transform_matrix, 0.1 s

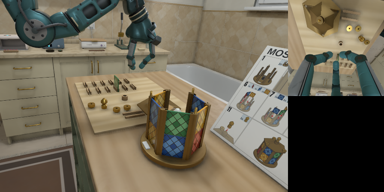R 467 -149 159, 7 21 -98, -74 66 9, 22, tips 0 -19 153, 17 10 153, -17 10 152. Base. Camera -7 -637 324, 68 63 -39, 70 -71 7
matrix: -0.665 -0.743 0.069 0.467 -0.719 0.663 0.208 -0.149 -0.200 0.089 -0.976 0.159; gripper: 0.022; thumb: 0.000 -0.019 0.153; index: 0.017 0.010 0.153; middle: -0.017 0.010 0.152
base: 0.000 0.000 0.000

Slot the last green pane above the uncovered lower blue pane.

matrix: -0.517 -0.851 0.091 0.476 -0.815 0.522 0.252 -0.084 -0.262 0.056 -0.963 0.145; index: 0.017 0.010 0.152
